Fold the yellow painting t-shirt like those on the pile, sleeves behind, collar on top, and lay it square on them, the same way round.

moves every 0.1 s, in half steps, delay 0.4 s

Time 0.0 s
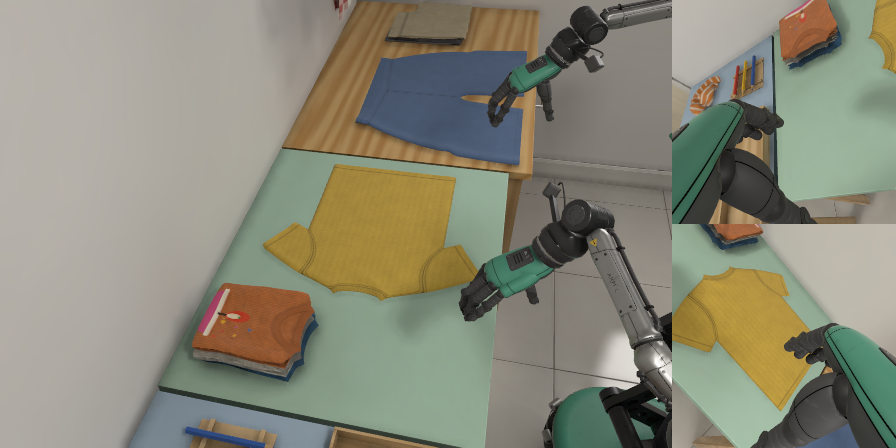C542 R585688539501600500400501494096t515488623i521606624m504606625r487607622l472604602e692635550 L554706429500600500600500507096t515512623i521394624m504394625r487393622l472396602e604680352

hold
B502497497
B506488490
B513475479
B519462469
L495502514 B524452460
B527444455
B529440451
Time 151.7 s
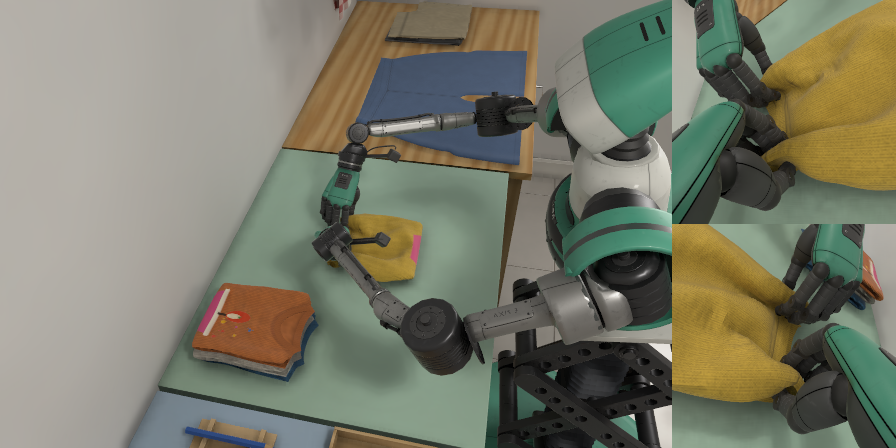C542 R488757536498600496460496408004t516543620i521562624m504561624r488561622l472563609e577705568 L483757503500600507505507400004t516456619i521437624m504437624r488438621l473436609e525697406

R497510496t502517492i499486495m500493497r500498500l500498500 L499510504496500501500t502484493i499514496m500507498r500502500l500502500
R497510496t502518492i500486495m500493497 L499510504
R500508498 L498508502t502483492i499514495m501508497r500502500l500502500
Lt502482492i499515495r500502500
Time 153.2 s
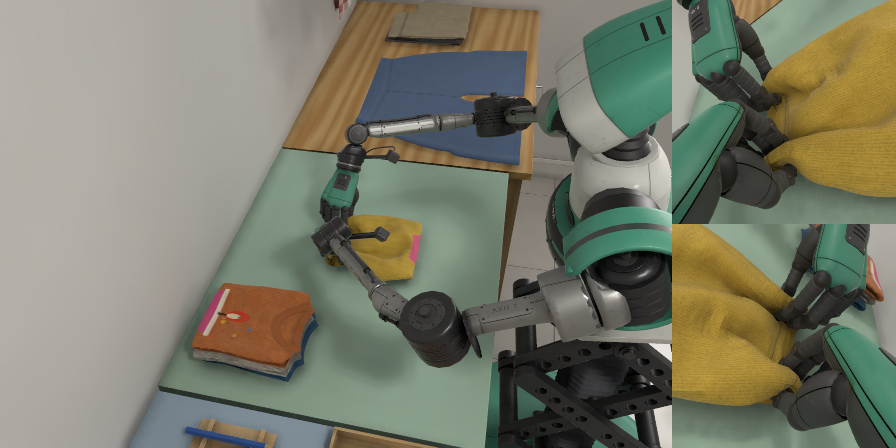C542 R488757535499600498460497408002t517543621i521561625m504559625r488555622l473557609e577705567 L483756505500600504504504400004t516458621i520439625m504439625r488444621l472442609e524696408

R506462497501500506500l500499500 L506464497501500506500
R507460497501500508500t502522490i499482493m501491496 L507460497501500508500
R510460498501500508500 L510460498502500510500
R512460498502500510500l500499500 L512460498502500510500
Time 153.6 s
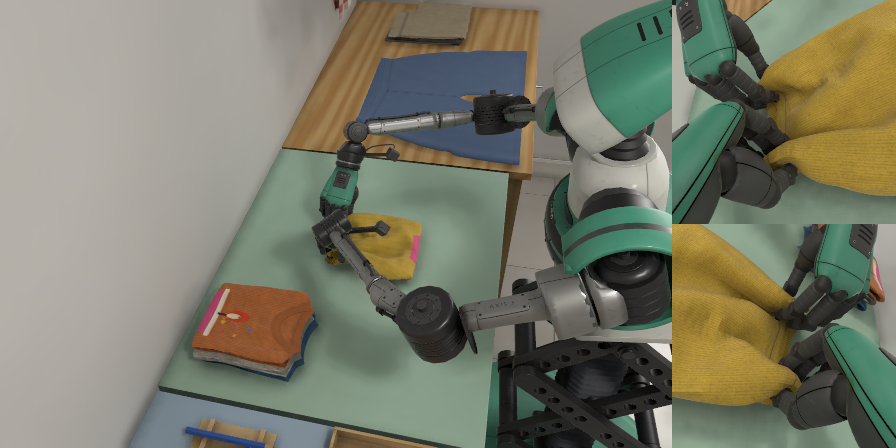C542 R488752534497600502461500408002t517543622i521561626m503558625r488553622l472556609e577703569 L484752505497600500504500400004t516458621i521439625m505439625r488445621l472442609e523693408

R514460497502500510500r500499500 L514460497504500509500
R514464497502500510500 L513464495503500507500i499516494
R513468495501500508500t502522489m500490496 L513468495501500508500e496480480
R513474495501500508500 L511474496501500508500e497480482
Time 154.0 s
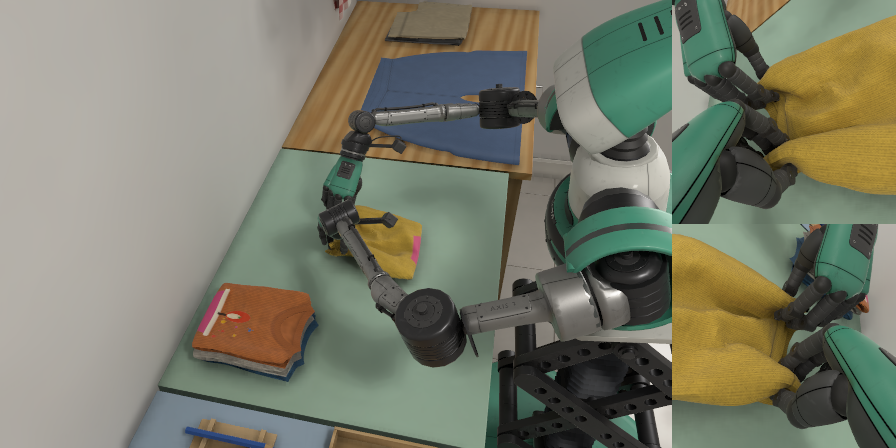C542 R490744534491600503460499408001t517543622i522561626m504558626r488553622l472554609e581701572 L485744504491600501504502400004t516458621i521439625m505439625r488445621l472442609e522690404

R512480498501500506500 L512478498501500506500
R508486499501500504500 L510486498501500504500
R504492499i498481493 Lt502481491
Rl500499500
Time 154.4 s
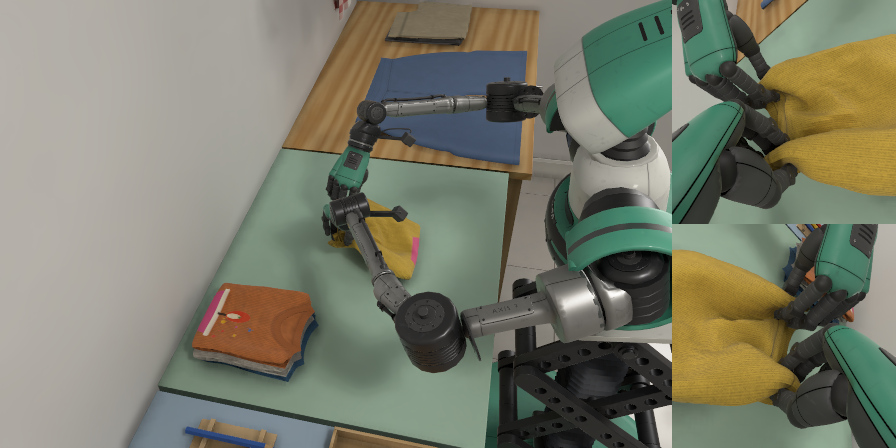C542 R492738533485599504460498408001t517543622i522561626m503558626r488552622l472554609e585699575 L487739504485599503504504400004t516458621i522439625m505439625r488445621l472442609e521686400

Rt502523489 Lm500509497
Rr500499500
Rm501490496 Lt502480491l500501500
Lm500509496r500501500
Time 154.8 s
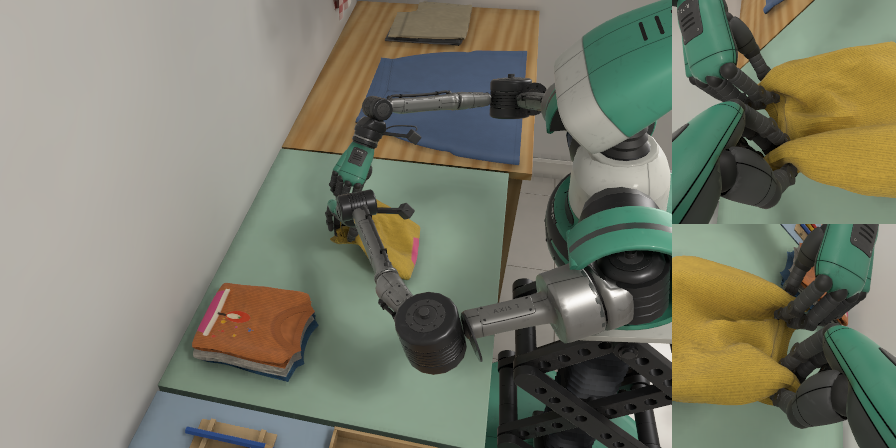C542 R493737533484599504460498408001t516543622i520561626m503557626r488551622l472553609e587698576 L488737504484599503504504400003t516458621i522439625m504440626r488445621l472443609e521685399

hold
Li498517494
Rt502524488i499480492l500499500
Lt502480491r500501500l500501500
hold
Lm500510496
Lt503479490i500518493
hold
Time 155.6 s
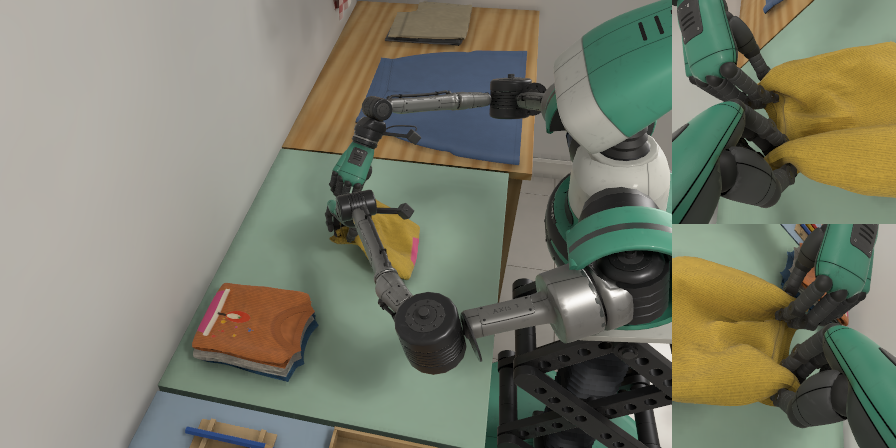C542 R493737533484599504460498408000t515543622i519560626m503557626r488551622l472552609e587699576 L488737504484599503504504400003t516457621i520439626m504440626r488446621l472444609e521685399

R502494500500500502500 L502494500500500502500
R508486499501500504500 L507484497503500506500
R512476498501500506500 L511476496503500507500
R516470497501500508500 L515470495503500507500
R516468497501500508500 L515466495501500506500
R517464495501500508500 L515462495501500508500
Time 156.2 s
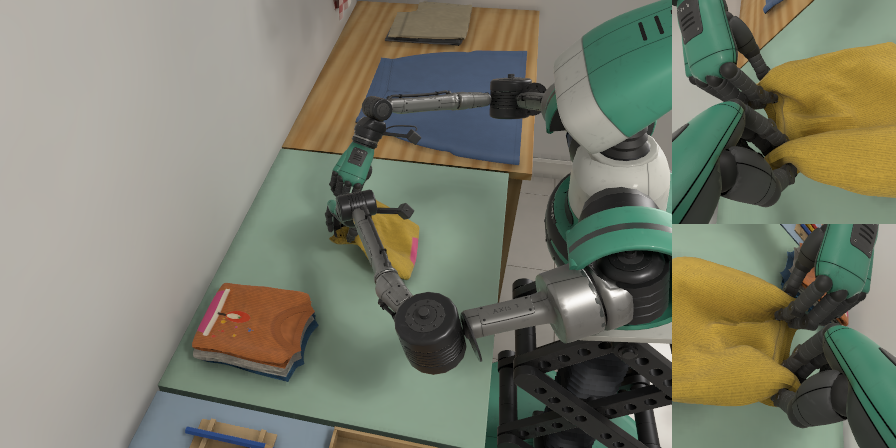C542 R493736533483598505461497408000t515543622i518560626m503557626r488551622l472552609e587698577 L489736504483598503504504400003t516457622i521439626m503440626r488446621l472444609e521685398

R515460495501500508500 L515460495501500508500
R517456495502500510500 L517458493502500510500
R515452495502500510500 L517454493502500510500
R515450495502500512500 L515450493502500512500
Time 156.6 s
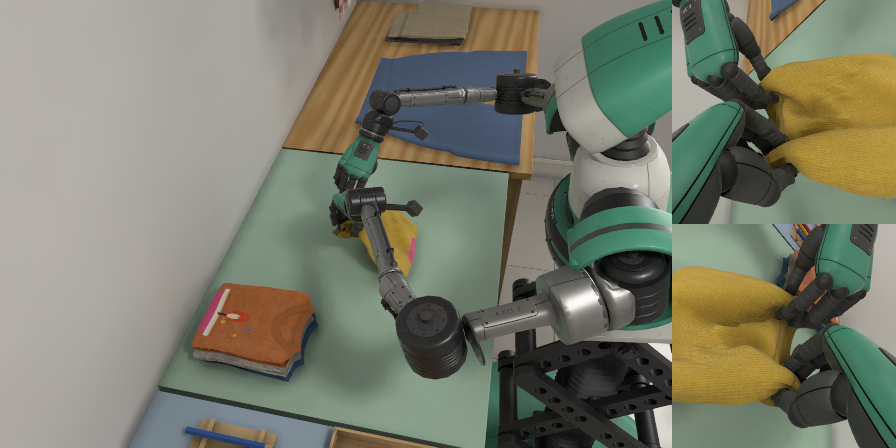C542 R496729532477597506461496408000t515543622i518560626m503557626r488551622l472552609e591696579 L492729503477597505504507400003t516457622i521439626m503440626r488446621l472444609e521683395

R513446493502500512500 L513446493502500512500e499474486
R511442492503500514500 L509442492505500513500e499470484
R506436489503500514500e508474511 L506438489503500514500
R505432485503502514500e501476508 L505434485503502514500
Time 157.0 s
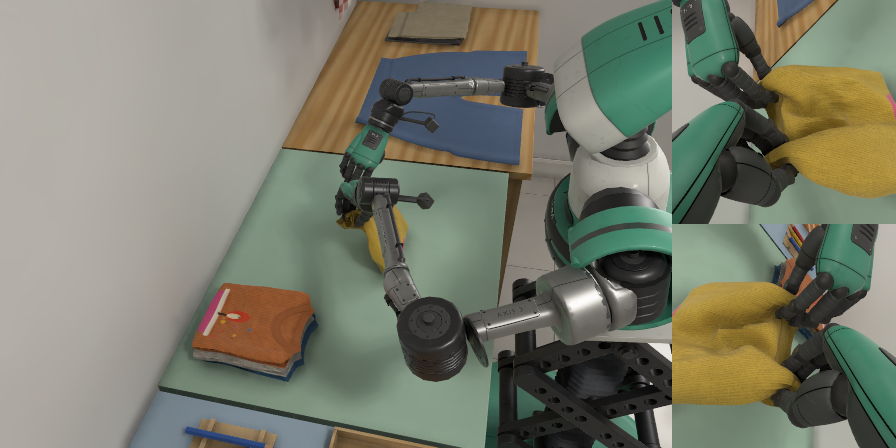C542 R499721531471596507461495408000t515543622i518560626m503557626r488551622l472552609e595692582 L494721502471595507503508400003t516457622i521439626m503440626r488446621l472444609e521679391

R504430479503502516500 L502430477503502516500
R503436473503502516500 L499436472503502516500
R498444468503500516500 L494444469503502514500
R491456463503500514500 L489458465503502514500
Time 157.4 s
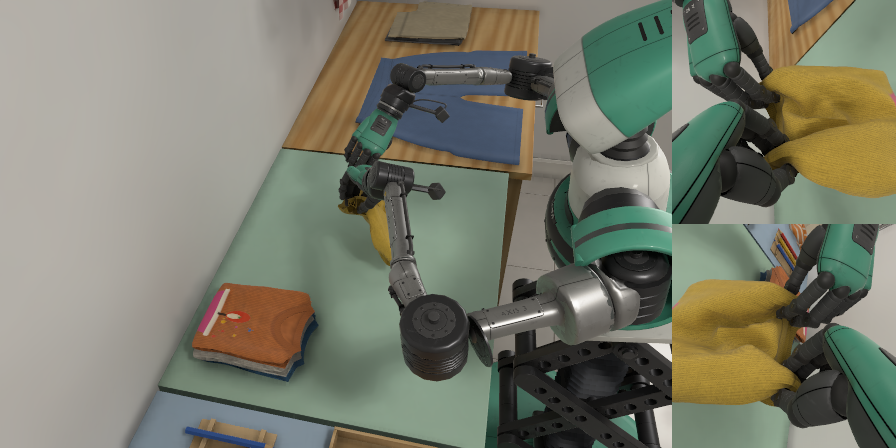C542 R500709530462592509461493408000t515543622i518560626m503557626r488551622l472552609e597687584 L496709500462592509502510401003t516457621i521439626m503440626r488446621l472444609e521673388

R483466454501502514500 L480466457503502514500
R473472444501502514500 L470472447503502514500
R466476435500502512500 L462474436502502512500
R457476431502502512500 L453478432500502512500
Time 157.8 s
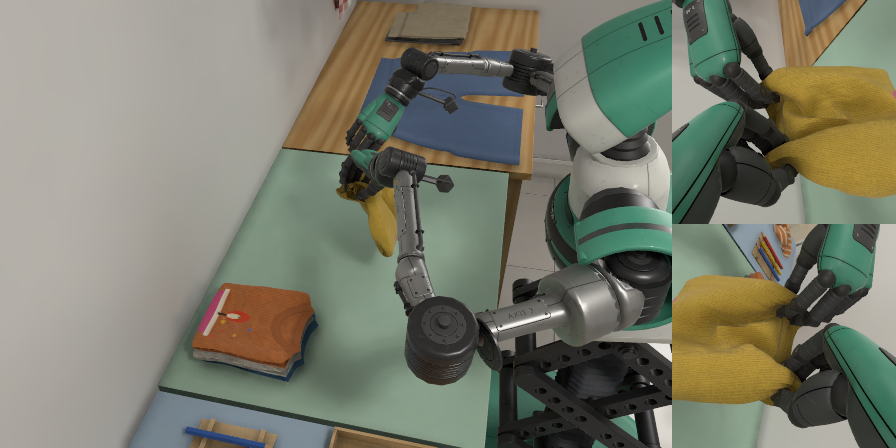C542 R500697524452587511461491408000t515543622i518560626m503557626r488551622l472552609e594686583 L495697494453587511500513401003t516457621i521439626m503440626r488446621l472444609e523669381

R452480428502502512500 L448482430500502512500
R450484428500502512500 L444486431500502510500e531496449
R451490432500502512500 L445490433502500510500e530496456
R449492436500502512500 L446492437502500510500
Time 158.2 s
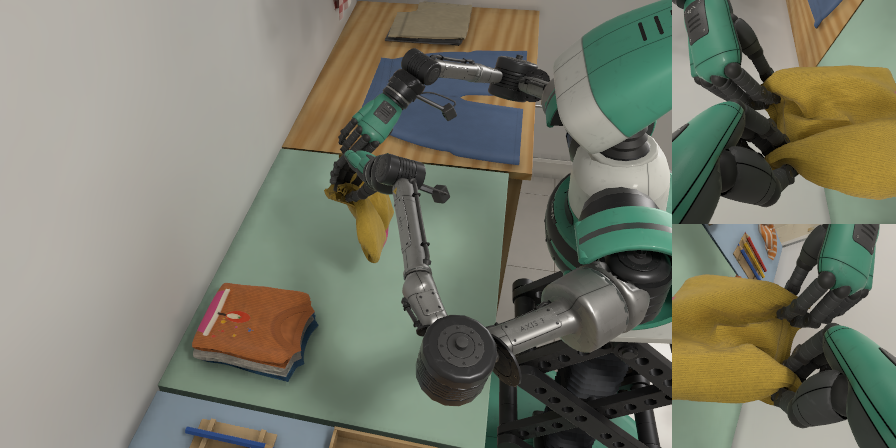C542 R492691511445582513461488409000t515543622i518560626m503557626r488551622l472552609e582690578 L487691482444582514496514401003t515457621i521439626m503440626r488446621l472444609e528669371

R448496439502502512500 L446496439500502510500
R446496439500502510500 L442496440500502510500
R444498439500502510500 L440498440500502508500
R442498440500502508500 L438498442501502508500
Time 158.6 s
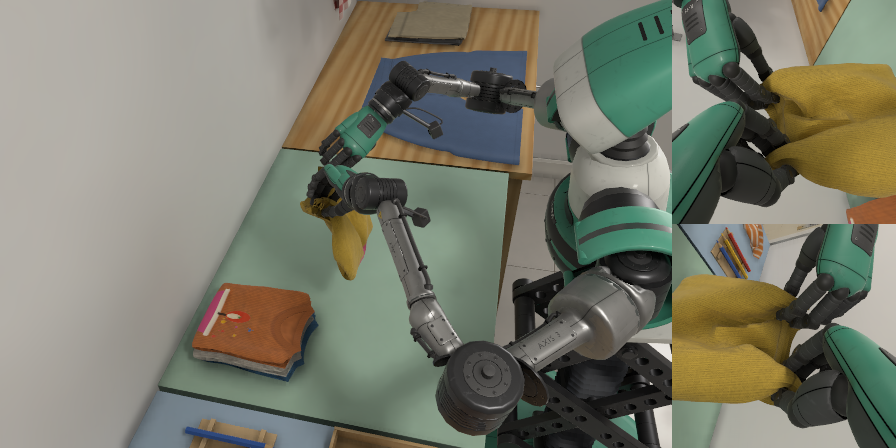C542 R482688498438577514460486409000t515543622i518560626m503557626r488551622l472552609e568692568 L476688468438577515495515401003t515457621i521439626m503440626r488446621l472444609e534669361

R441498444500502508500 L437496445501502508500
R440498450500500508500 L438498451500500508500
R441498458500500508500 L437498459500500508500
R441500466501500508500 L439498467500500508500
